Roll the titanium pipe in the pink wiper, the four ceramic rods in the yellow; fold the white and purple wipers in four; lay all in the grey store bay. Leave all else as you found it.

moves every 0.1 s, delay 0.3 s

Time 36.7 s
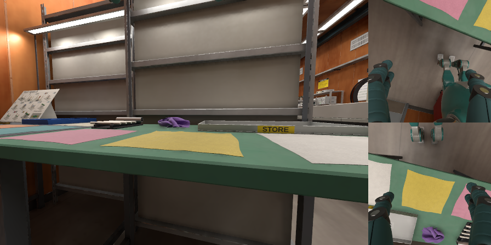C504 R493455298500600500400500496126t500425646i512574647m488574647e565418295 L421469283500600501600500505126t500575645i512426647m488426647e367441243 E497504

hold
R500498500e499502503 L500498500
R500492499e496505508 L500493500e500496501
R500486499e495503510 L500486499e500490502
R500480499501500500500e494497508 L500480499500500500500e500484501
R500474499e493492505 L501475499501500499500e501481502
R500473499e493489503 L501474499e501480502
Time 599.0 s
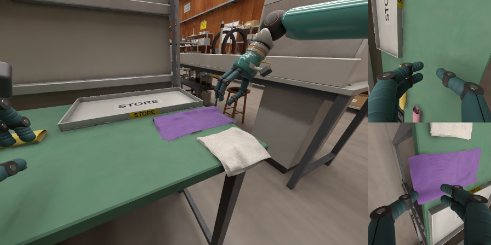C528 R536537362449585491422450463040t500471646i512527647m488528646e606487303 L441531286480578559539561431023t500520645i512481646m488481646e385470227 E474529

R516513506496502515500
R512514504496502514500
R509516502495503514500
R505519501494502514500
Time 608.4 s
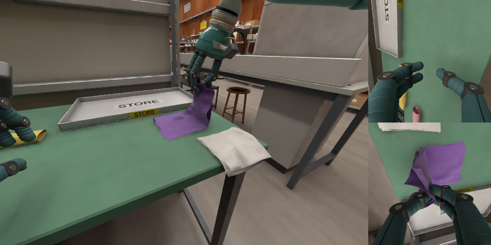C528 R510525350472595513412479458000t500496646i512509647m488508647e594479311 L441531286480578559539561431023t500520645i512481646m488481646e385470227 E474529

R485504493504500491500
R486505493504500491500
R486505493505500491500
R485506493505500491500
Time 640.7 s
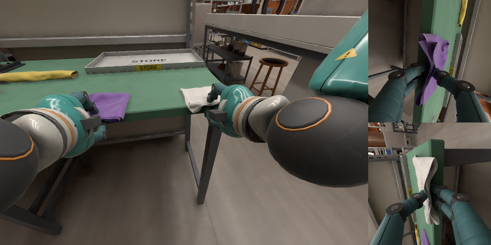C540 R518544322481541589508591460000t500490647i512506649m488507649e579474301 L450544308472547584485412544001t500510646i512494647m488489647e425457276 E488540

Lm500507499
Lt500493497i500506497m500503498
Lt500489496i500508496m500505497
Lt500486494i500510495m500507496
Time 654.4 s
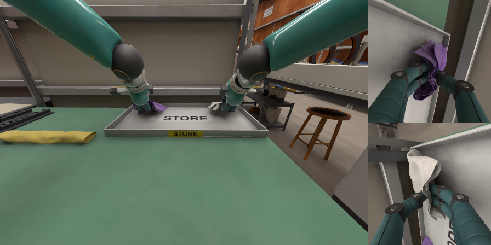C526 R540542375500567575500575433000t500490647i512505648m488507648e585465285 L462543374491567574491426566000t500510647i512495648m488494647e429458287 E500526

R500505494495500500500 L500504494496500500500
hold
L500501499
hold
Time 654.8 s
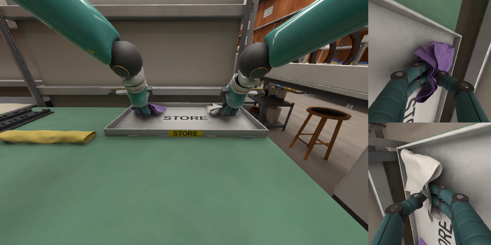C526 R540545371500574568500568426000t500490647i512505648m488507648e584463285 L462545370491573567491432573000t500510647i512495648m488494647e430456287 E500526

hold
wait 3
Ri500490495m500490495 L499498501t500487494m500508496
Rt500508496i500496497m500495497 L499496501501500500500t500486494i500512495
Rt500497498i500507498m500505498 L499493502503500500500
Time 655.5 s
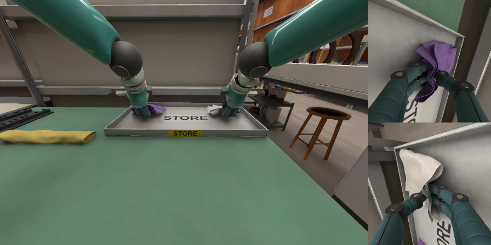C526 R540546370500575567500567425000t500490647i512505648m488507648e584463285 L462546369491574566491433574000t500510647i512495648m488494647e430456287 E500526

R500499500t500490499i500514499m500512499 L498492502503500500500
Rt500488499i500515499m500513499 L498492503503500501500m500509496
Rt500491500i500511500 L498492503503500501500
R500500499i500505500 L498493503503500500500
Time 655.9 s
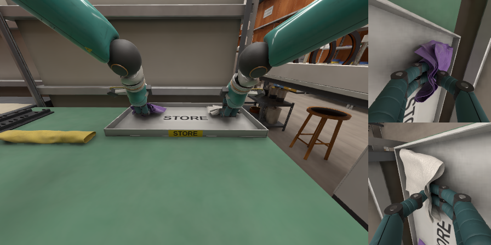C526 R540546370500575567500567425002t500489645i512508647m488508647e584463285 L461544370491573568491431572000t500510647i512495648m488494647e429455287 E500526

R500500497t500499500i500501500 L498493503503500500500
R500500495 L498494504503500500500
R500500494 L498493504503500501500
R500499491 L497494505503500501500
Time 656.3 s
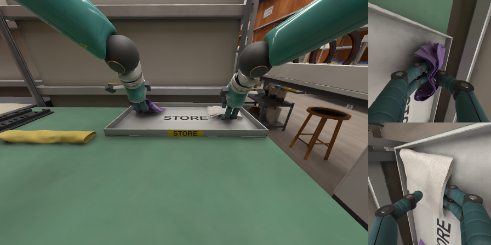C526 R540545370500575567500567425025t500479645i512520647m488520646e584463285 L460540372491569572491428568000t500510647i512495648m488494647e427454286 E500526

R500499488e505494497 L498494505503500500500
R500499485e506493497 L498495504503500500500
R500497484 L499497503
R500495485
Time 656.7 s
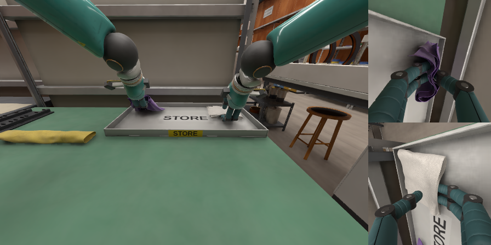C526 R540545366500575567500567425025t500479645i512520647m488520646e586462284 L459537373490566574492425566000t500510647i512495648m488494647e427453286 E500526

R500488487 L500499500
R500483488
R500478490
R500474493
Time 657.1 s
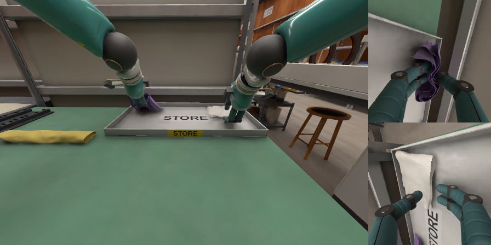C526 R540543360500575567500567425025t500479645i512520647m488520646e589459283 L459536374490565576492424564000t500510647i512495648m488494647e427453286 E500526

R500475496500500500500
R500484498
hold
hold
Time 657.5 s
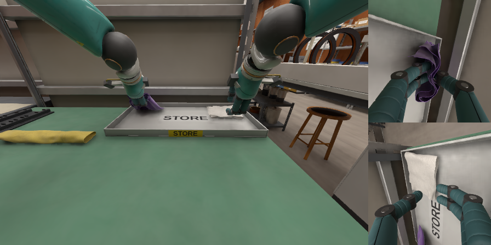C526 R540533356500574567500567426025t500479645i512520647m488520646e592452280 L459536374490564576492424564000t500510647i512495648m488494647e426453286 E500526

hold
hold
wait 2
L502502499
L504504498499501500500
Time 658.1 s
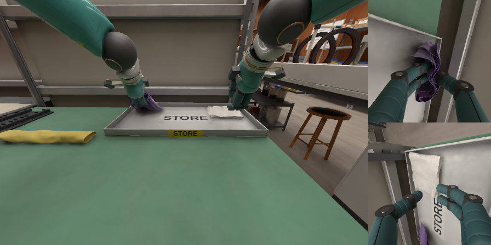C526 R540531356500574567500567426025t500479645i512520647m488520646e593450279 L459536374490565576492424564000t500510647i512495648m488494647e426453286 E500526

L507506497497501500500
L509506496497501500500e508499501
L510506495497501499500e508500501
L510506495497501499500e507501501
L510506496497501500500
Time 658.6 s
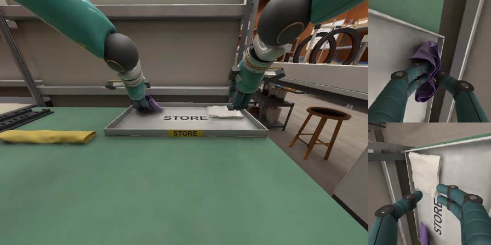C526 R540531356500574567500567426025t500479645i512520647m488520646e593450279 L461538374491566575493425566000t500510647i512495648m488494647e427454286 E500526

L510507497497502500500
L511506497497502500500
L511505497498502500500
L512504497498502499500
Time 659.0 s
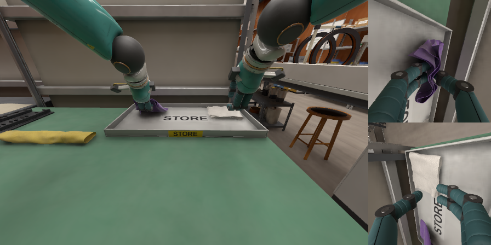C526 R540531356500574567500567426025t500479645i512520647m488520646e593450279 L465541372492569572493428569000t500510647i512495648m488494647e431454287 E500526

L512504497
L512504498498501500500
L511504499498502500500
L511504499
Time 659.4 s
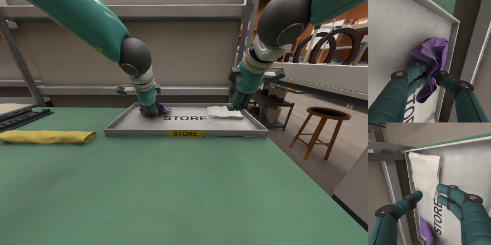C526 R540531356500574567500567426025t500479645i512520647m488520646e593450279 L470543370495572569495430572000t500510647i512495648m488494647e433456287 E500526

L511504498499501500500
L510503499499501500500e509501501
L507502500499501500500
hold
